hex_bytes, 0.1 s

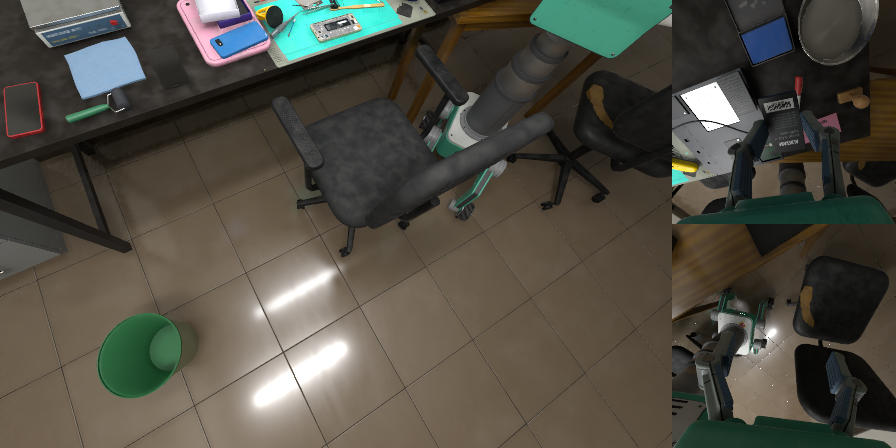R 1179 352 1007, 0 100 0, 89 0 -45, 101. L 607 432 1374, 0 100 0, 92 0 39, 41. Base. Camera 895, 9 94 31, 100 -10 0

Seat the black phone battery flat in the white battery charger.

80080080080080080020B8147C28038017FD7C7BF0800800800
